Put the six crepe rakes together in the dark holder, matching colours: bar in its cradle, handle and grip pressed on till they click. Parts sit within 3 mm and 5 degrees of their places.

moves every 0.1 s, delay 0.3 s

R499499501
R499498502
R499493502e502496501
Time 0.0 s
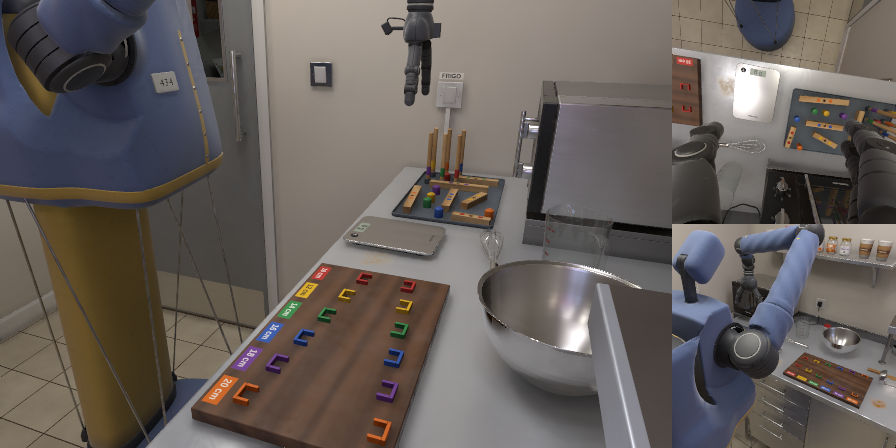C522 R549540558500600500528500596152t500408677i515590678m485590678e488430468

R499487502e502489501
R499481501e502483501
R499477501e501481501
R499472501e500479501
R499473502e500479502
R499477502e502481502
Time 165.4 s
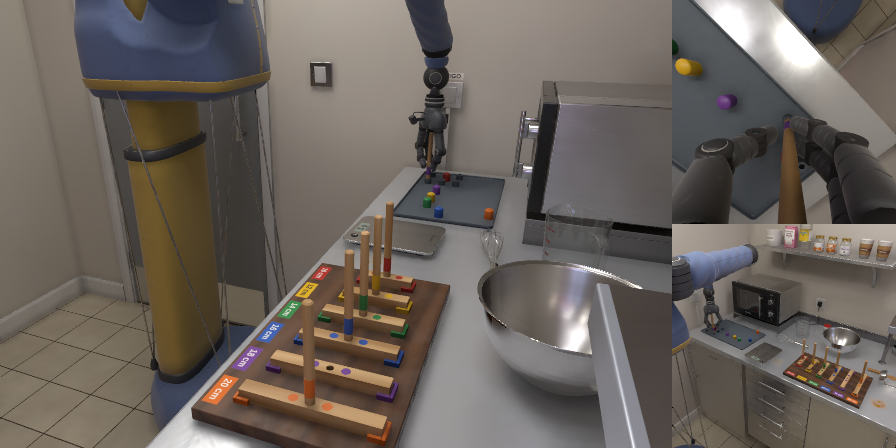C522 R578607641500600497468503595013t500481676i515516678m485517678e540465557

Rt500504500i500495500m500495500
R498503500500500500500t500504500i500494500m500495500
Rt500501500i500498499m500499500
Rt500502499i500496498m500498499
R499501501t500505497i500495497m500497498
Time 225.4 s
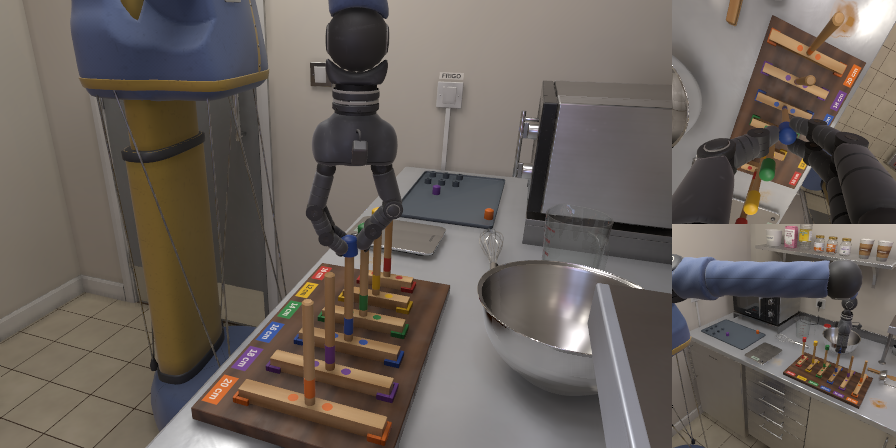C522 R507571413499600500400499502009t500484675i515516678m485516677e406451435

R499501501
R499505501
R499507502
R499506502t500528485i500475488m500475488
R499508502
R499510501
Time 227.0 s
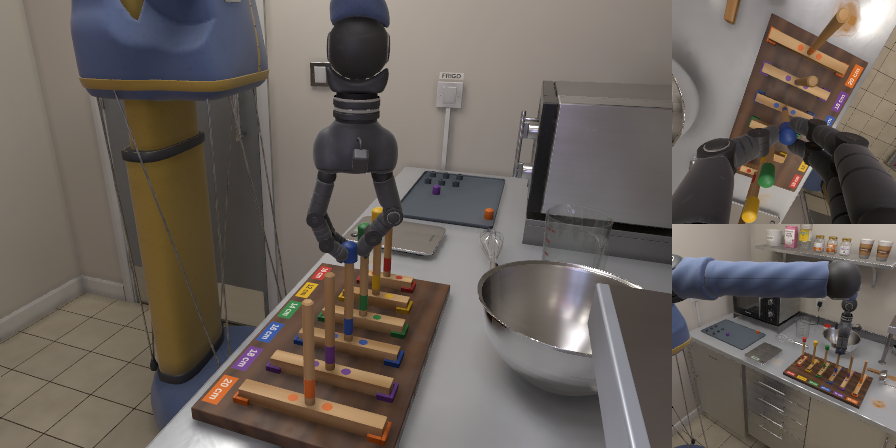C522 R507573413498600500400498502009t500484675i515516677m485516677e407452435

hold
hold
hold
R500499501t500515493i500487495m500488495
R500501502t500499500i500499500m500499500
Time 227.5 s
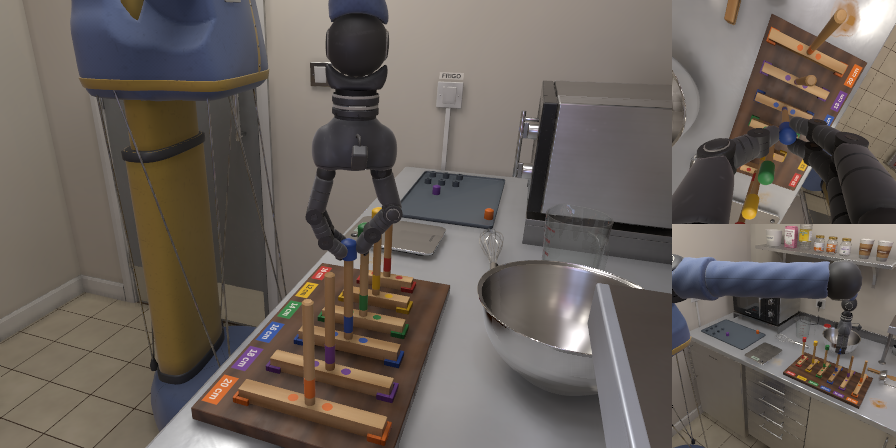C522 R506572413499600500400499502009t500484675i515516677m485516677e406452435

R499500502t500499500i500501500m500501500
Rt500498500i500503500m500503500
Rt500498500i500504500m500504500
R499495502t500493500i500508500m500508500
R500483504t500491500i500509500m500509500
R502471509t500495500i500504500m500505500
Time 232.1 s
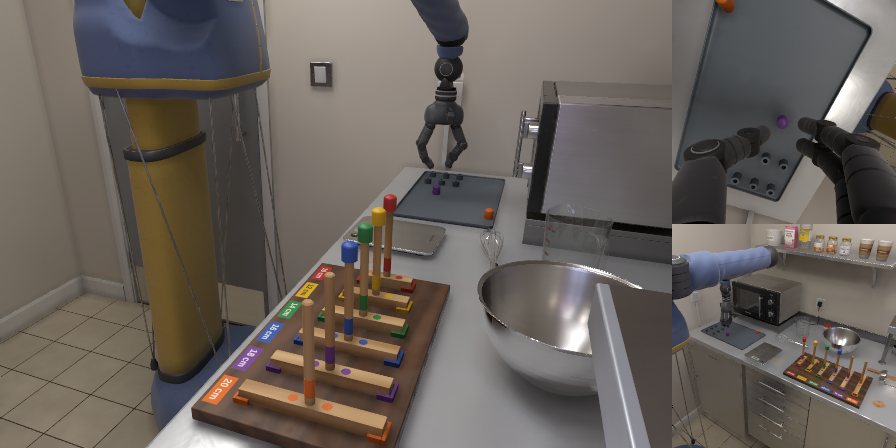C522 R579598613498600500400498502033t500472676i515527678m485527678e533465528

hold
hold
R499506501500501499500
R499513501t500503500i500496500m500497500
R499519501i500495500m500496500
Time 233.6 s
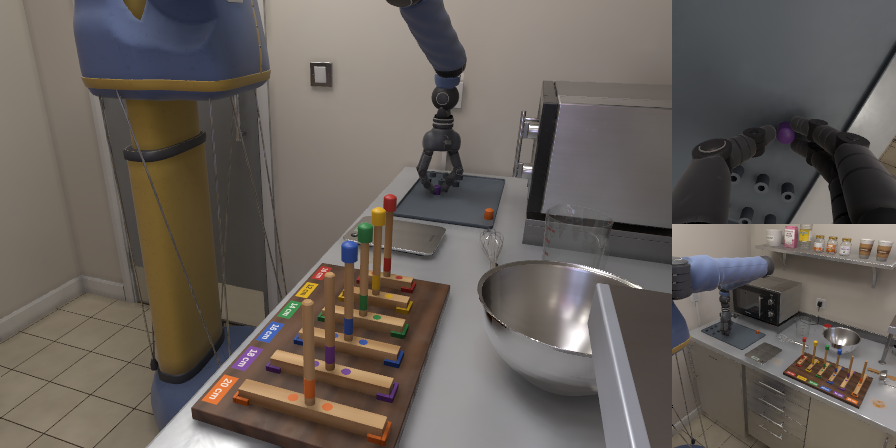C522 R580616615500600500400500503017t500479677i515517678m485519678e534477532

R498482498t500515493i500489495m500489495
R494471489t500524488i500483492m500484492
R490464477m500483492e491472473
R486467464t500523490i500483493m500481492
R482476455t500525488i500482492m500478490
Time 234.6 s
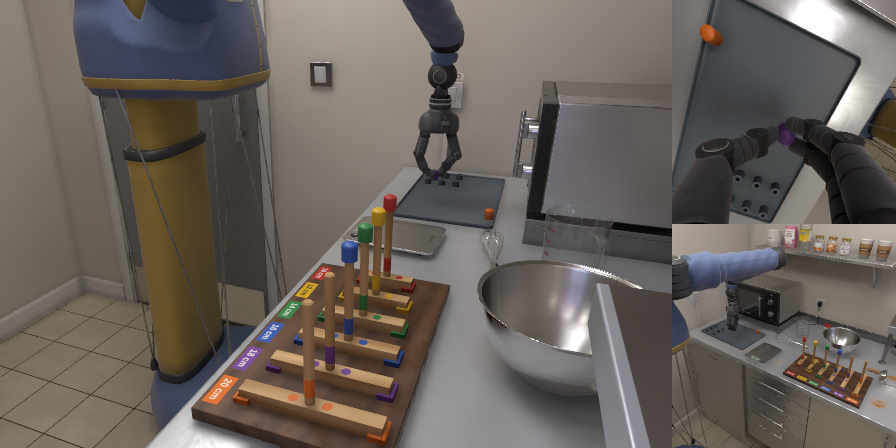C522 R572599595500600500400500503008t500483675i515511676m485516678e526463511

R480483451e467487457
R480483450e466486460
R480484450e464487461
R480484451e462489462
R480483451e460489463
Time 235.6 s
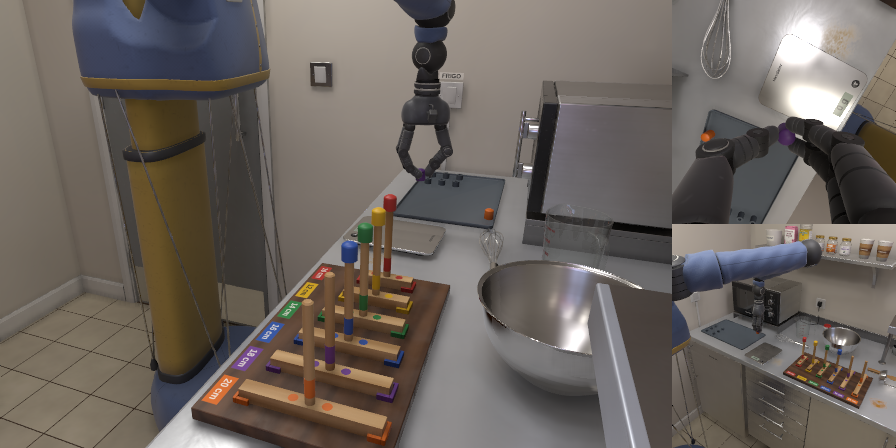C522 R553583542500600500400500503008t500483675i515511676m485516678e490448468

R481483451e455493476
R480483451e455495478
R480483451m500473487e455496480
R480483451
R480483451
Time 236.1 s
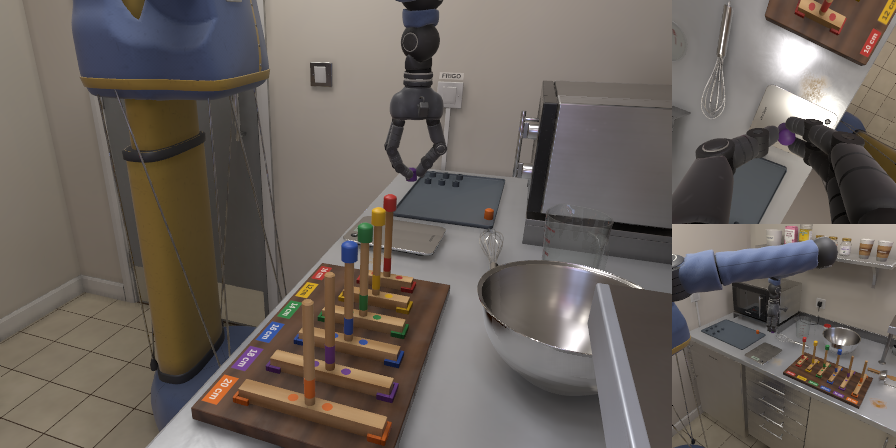C522 R542574512500600501400500503008t500483675i515511676m485516678e461442450

R481483451
R480483450e461499489
R480483451e461500490
R480483451e464501492
R480485451e465503493
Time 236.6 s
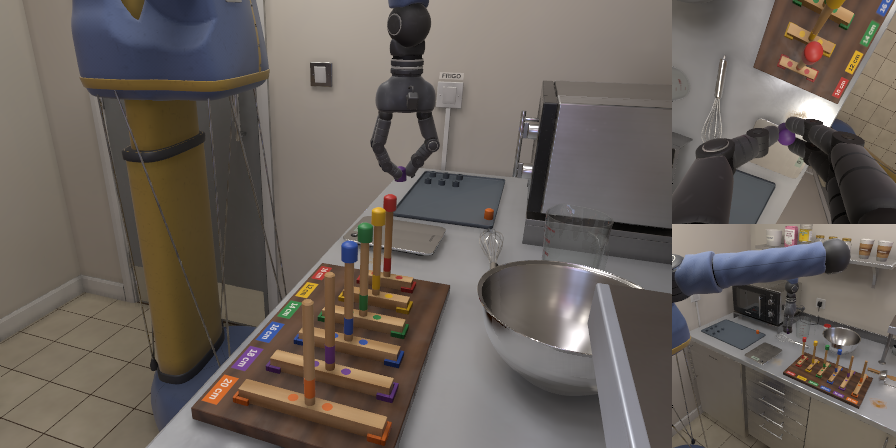C522 R533566488500600501400500503008t500483675i515511676m485516678e442442442

R480486451
R480488451
R480489450
R480491450e476505497
R480493449e479504498
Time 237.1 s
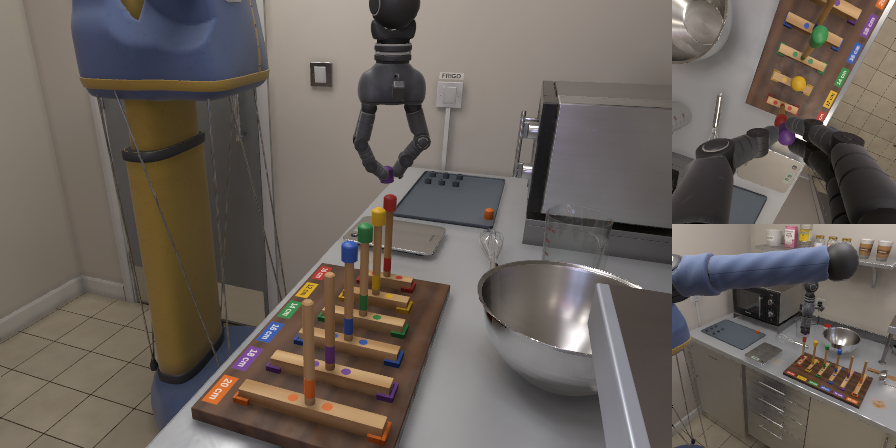C522 R522558459500600501400500503008t500483675i515511676m485516678e418443437

R480495450e481506498
R480496450e485506499
R479497449
R479498449
R479498449
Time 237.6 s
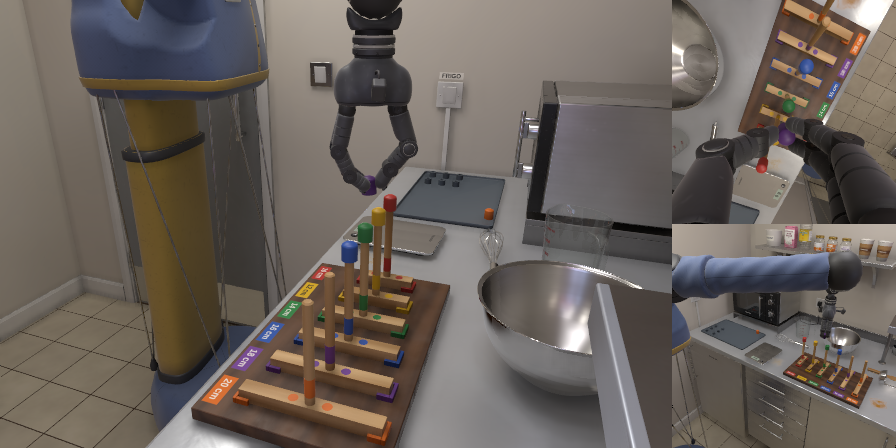C522 R513555434500600501400500503008t500483675i515511676m485516678e407446436

R480500451
R483510456e503501500
R486521465e509504499
R492523480i500481492m500472486e510506499
R496520494e509506499
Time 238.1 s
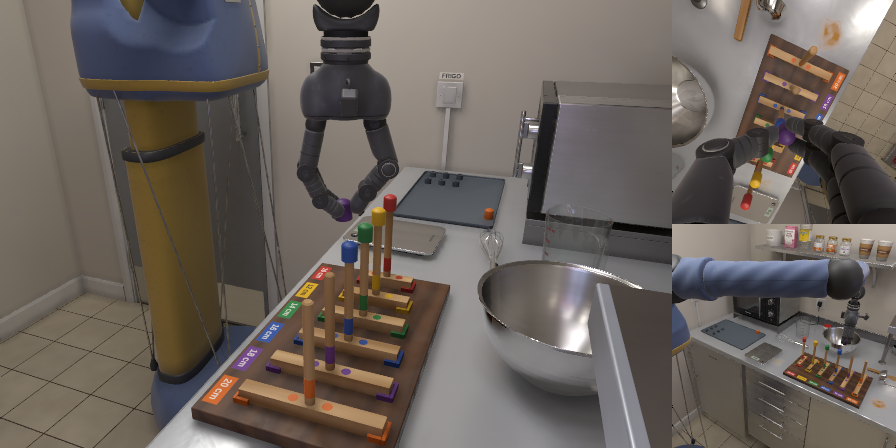C522 R503555406500600501400500503008t500483675i515511676m485516678e400449435

R499511501
hold
hold
hold
R499503502500499501500
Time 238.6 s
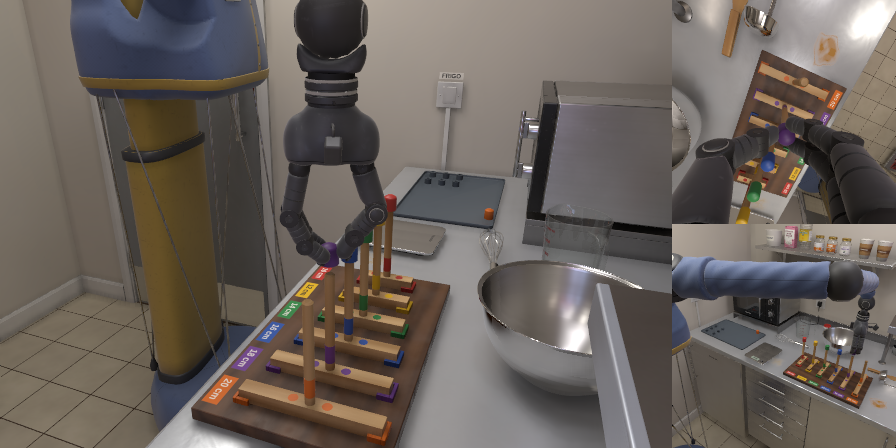C522 R499566395500600501400500503008t500483675i515511677m485516678e401451435

R499507502500499502500
R500508502
R500506502
R499505502
R498505502
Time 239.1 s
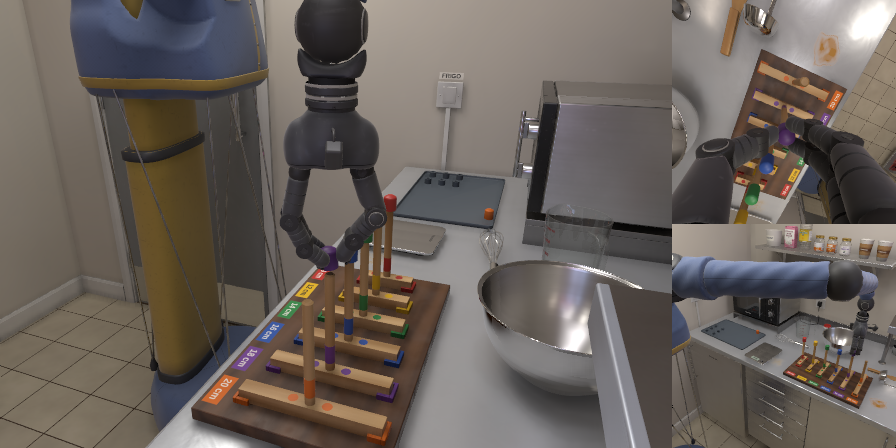C522 R499567396499600501400499502008t500483675i515511677m485516678e403451435

R499503502
hold
hold
hold
R499502501
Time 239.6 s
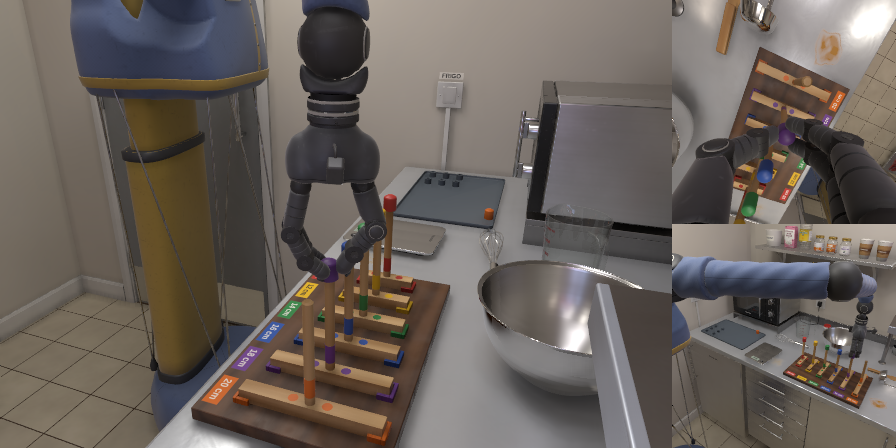C522 R499571396498600500400498502008t500483675i515511677m485516678e404452435

R499505501
R499506502
R499507502
R498509501e506507500
R498511501i500479490m500476489e505509500
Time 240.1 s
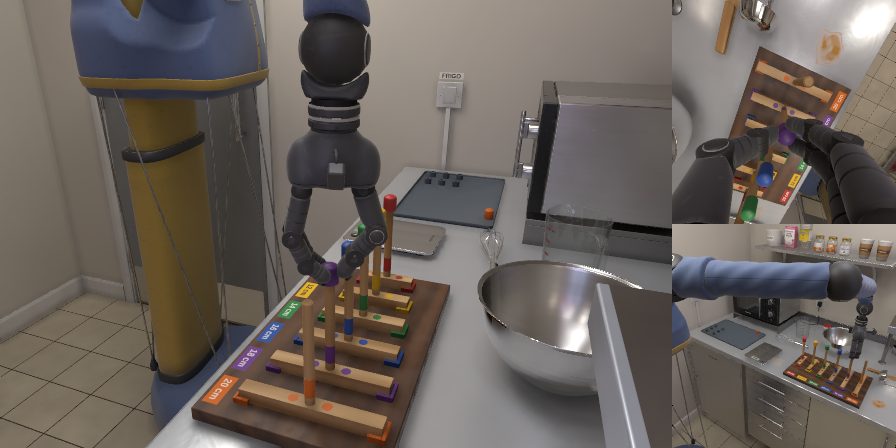C522 R499573396498600500400498502008t500483675i515511677m485516678e404452435

R498511501e504509499
hold
hold
hold
R497507501
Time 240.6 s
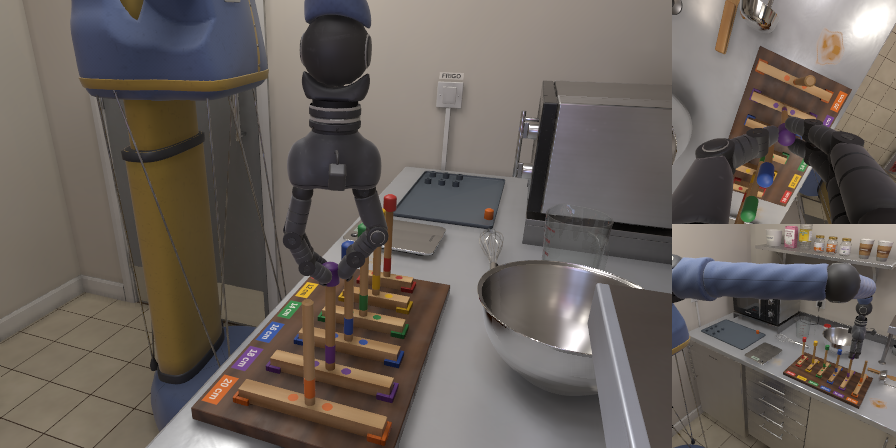C522 R500573396498600500400498502007t500483675i515510676m485516677e405454435

R497502501
R498498502
R498495502
R498494503
hold
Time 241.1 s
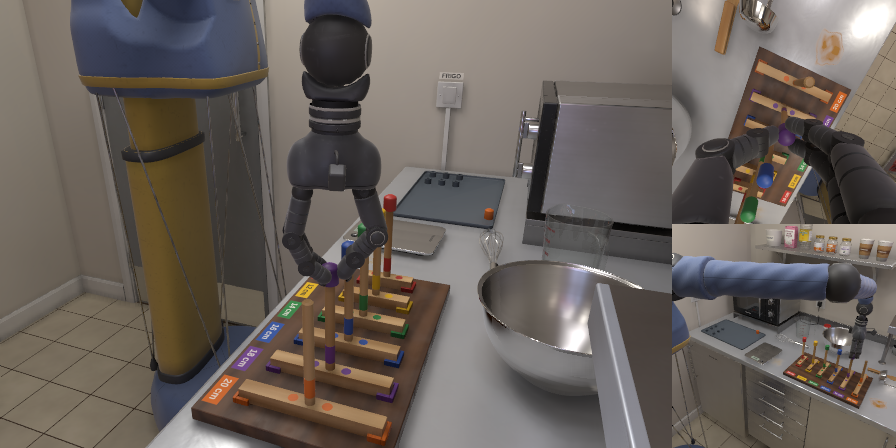C522 R499573396498600500400498502007t500483675i515511676m485516677e405454435

hold
hold
hold
hold
R500500501t500515493i500489495m500487495
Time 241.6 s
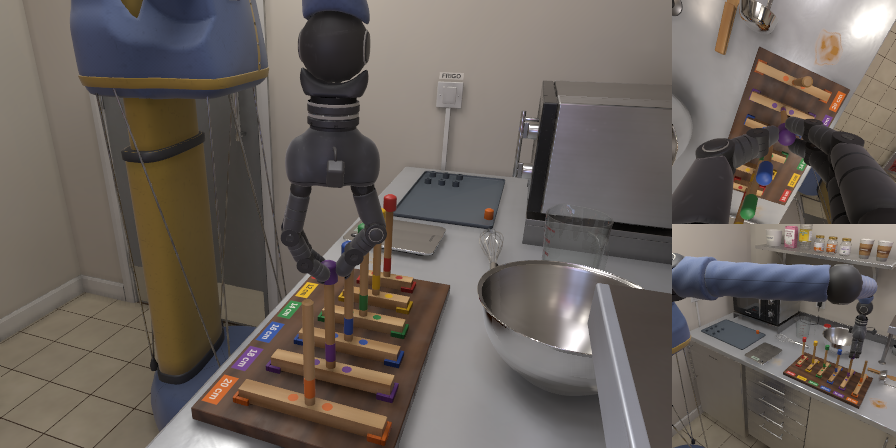C522 R499572396498600500400498502007t500483675i515511676m485516678e403454435

R500501502t500499500i500499500m500499500
R499501502t500499500i500501500m500501500
R499499502t500498500i500503500m500503500
R499497502t500498500i500505500m500504500
R499495502t500493500i500513501m500507500
R500483504t500491500i500515501m500508500
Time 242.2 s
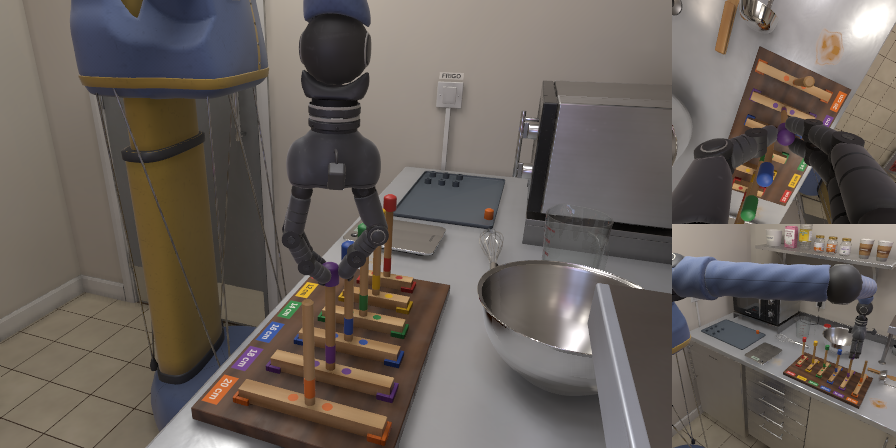C522 R499573396498600500400498502011t500481676i515511676m485517678e404454435

R503472508t500494500i500509501m500504500
R513471523500506500500t500497501i500506501m500503500
R522478538501512500500t500499501
R529488547501514500500e521492501
R531496549501514500500
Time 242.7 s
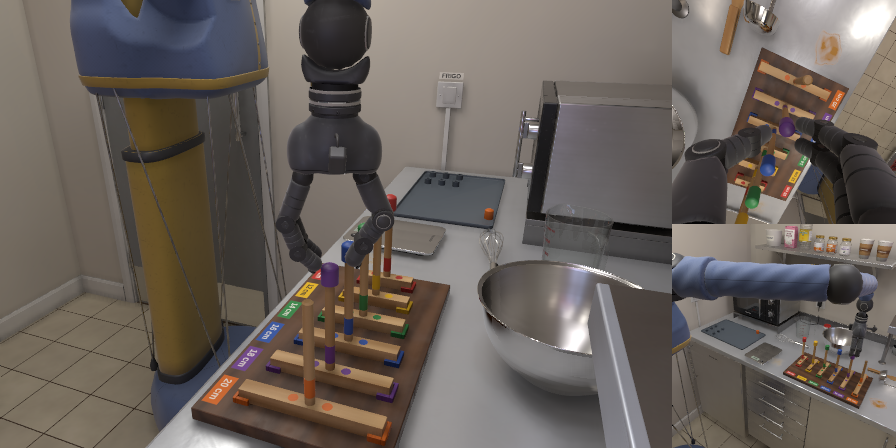C522 R500567397499600500400499502031t500472676i515525677m485526678e402453435

R532500550501515500500
R530502550502515500500
R530502550502515499500e528497503
R530502550502515499500
R530502551501515499500
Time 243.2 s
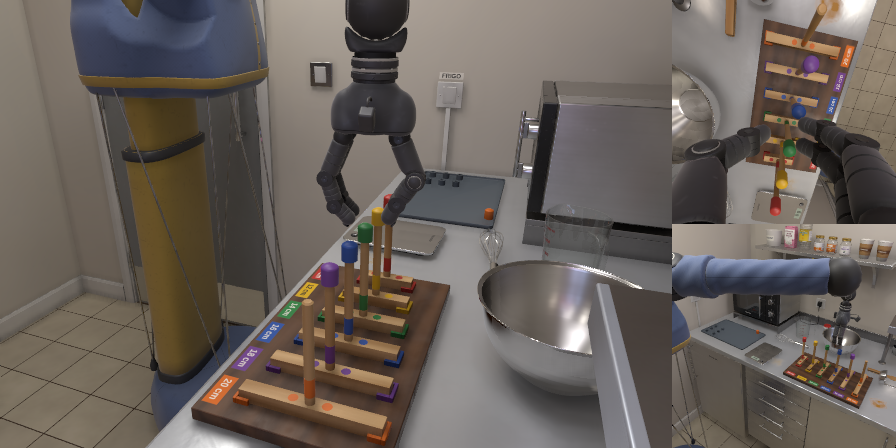C522 R516562422499600501404499529033t500471677i515527678m485527678e413450436

R530504551501514499500
R531506550501514499500
R531507549501515498500e532501506
R530508549501515498500
R529507550501514498500
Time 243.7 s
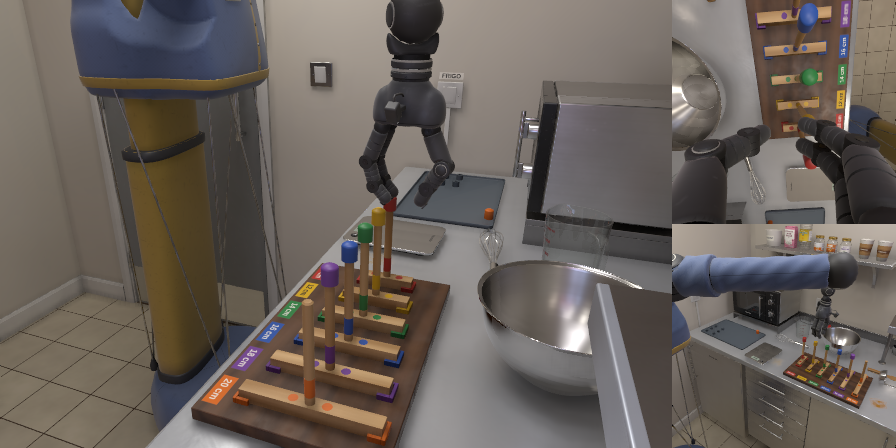C522 R530564445500600503414499551033t500471677i515527678m485527678e425449437

R529508550501514499500
R530508550501515498500e537506511
R530508550501515498500e540505514
R530507549501514498500e538507514
R530508549501514499500e540510516
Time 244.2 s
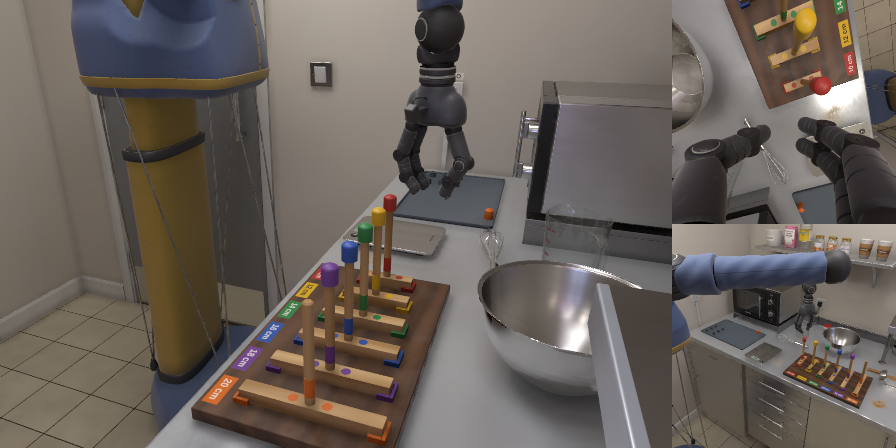C522 R546569471503600503430500572033t500471677i515527678m485527678e444450442

R530508549501515499500e542509519
R530509550500515498500e541509520
R531507550500514498500
R530508550501514498500
R530508550501514499500
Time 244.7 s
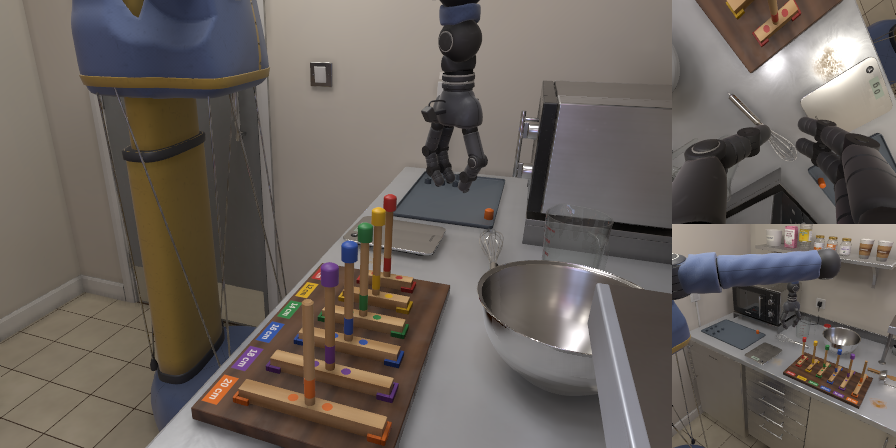C522 R562574497505600503452500588033t500471677i515527678m485527678e465453450

R530508549500515499500e541512528
R530508549500515498500e540510530
R530508550500514498500
R530508550500514498500
R530508549500514498500
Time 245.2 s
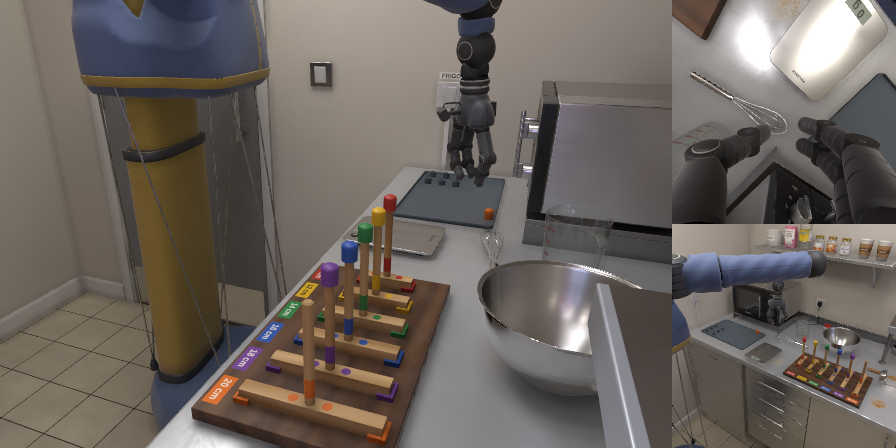C522 R579579522508600501477500597033t500471677i515527678m485527678e487458464

R529509549501515499500e536515538
R529513548501516498500e534516539
R527521545500515498500e533522541
R520534534500510499500e524529534
R513541523500505499500e516529526
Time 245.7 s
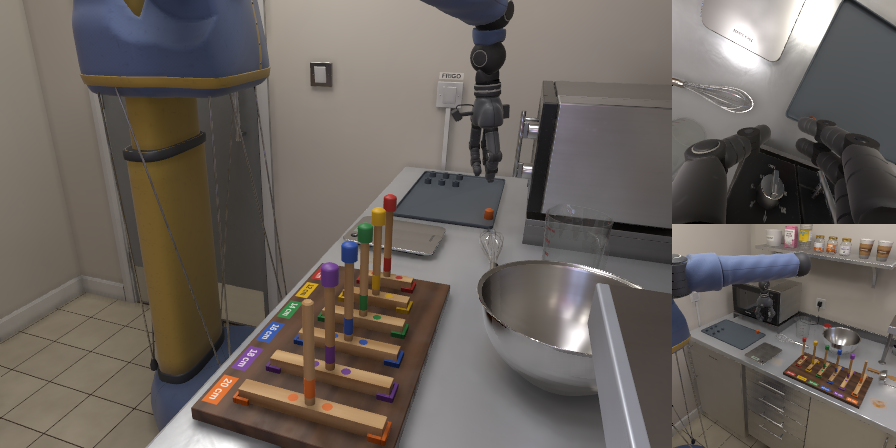C522 R595585548510600500504500600033t500471677i515527678m485527678e507464483

R505536511
R500526504
R499511500
hold
hold
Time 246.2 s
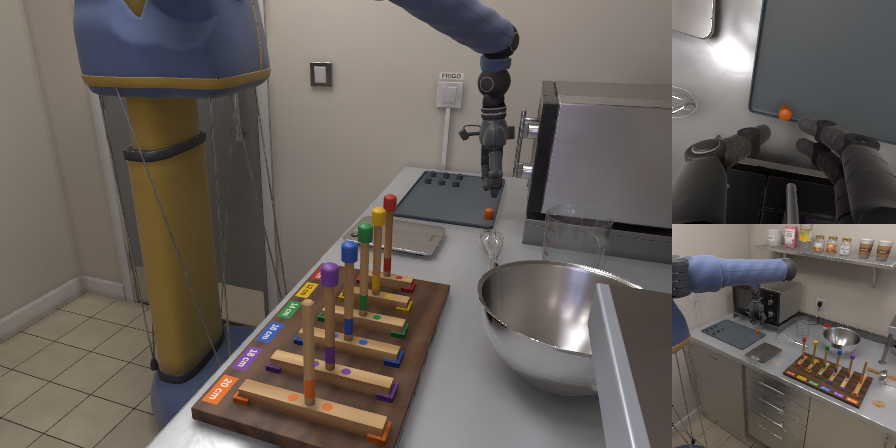C522 R604602564510599498520500598033t500471677i515527678m485527678e519476499

hold
R498505500
R498512500t500504500i500496500m500496500
R498520500t500505500i500495500m500495500
R499522501500500499500t500505500i500495500m500495500
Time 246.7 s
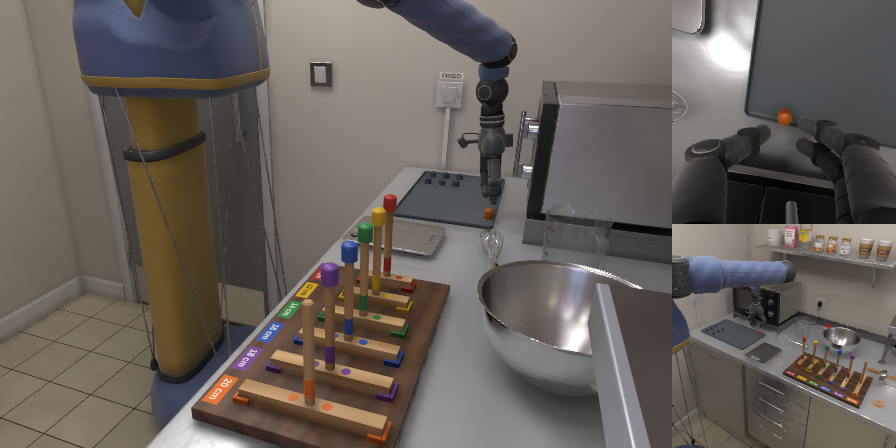C522 R605605564511599498520500598033t500471677i515527678m485527678e519478499

R498519501t500505500i500495500m500495500
R498513501t500505500i500495500m500495500
R499505501t500505500i500495500m500495500
Rt500505500i500495500m500495500
Rt500505500i500495500m500495500
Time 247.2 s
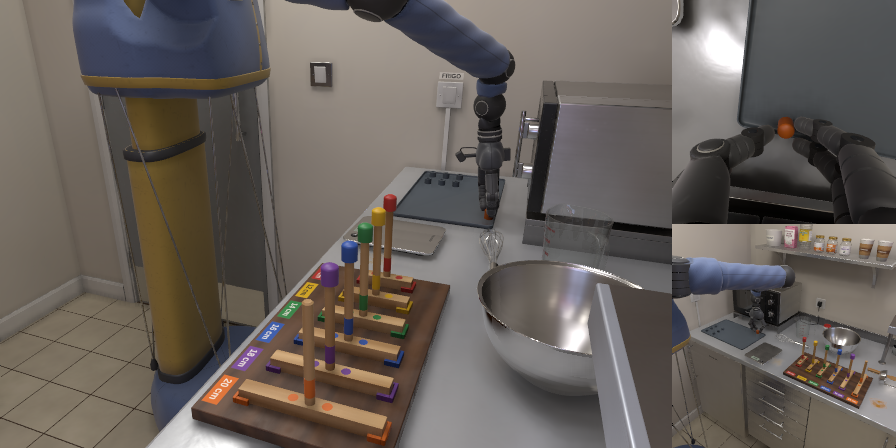C522 R604615563512599498520499598021t500478677i515521678m485521678e518485500

Rt500500499i500500499m500495500
R499498501t500506497i500495498m500496498
R499491501t500517492i500487495m500489495
R498481499t500527487i500480492m500481491
R493469490t500523490i500482493m500484493e494482487
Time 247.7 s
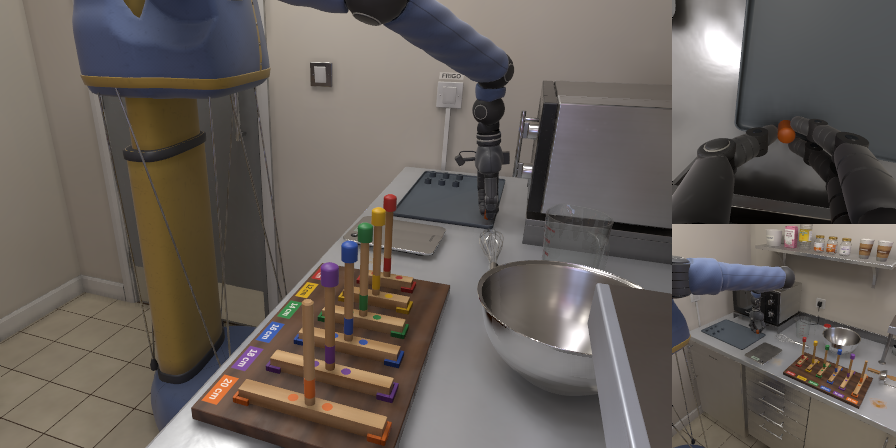C522 R604616563512599498519499598014t500481677i515518679m485517679e518486500

R485463478t500522490i500481492e487476476
R478467466t500523489i500479491m500483493e478478466
R472476458t500526487i500477490m500481492
R470481454t500529484i500474488m500478490
R471482454
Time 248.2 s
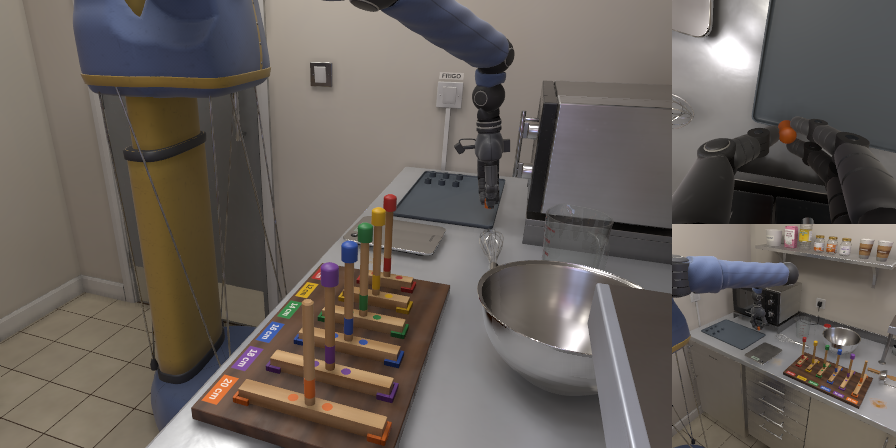C522 R601605558512599498519500598009t500484675i515517678m485514677e515478494

R471483455e467487466
R470483455
R470482455
R470483454
R471483455e463488473
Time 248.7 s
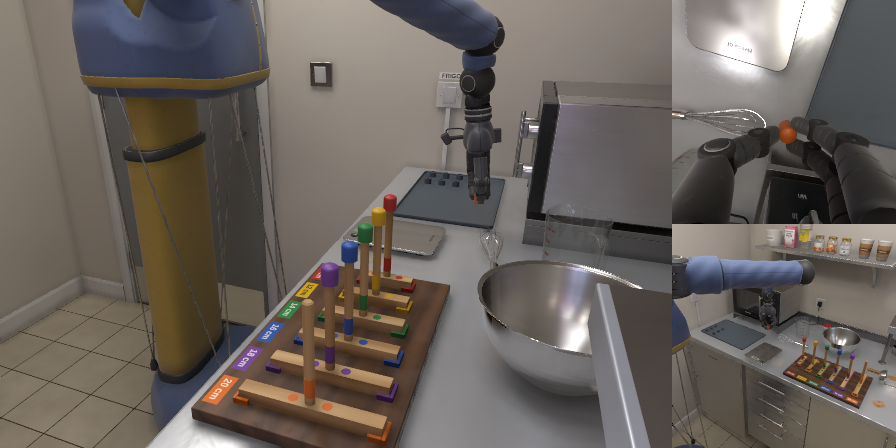C522 R585595532513599498519499598008t500485675i515517678m485513677e493469469

R470483455
R470483455
R470483455
R471482455
R470483454t500528485i500473487m500481491
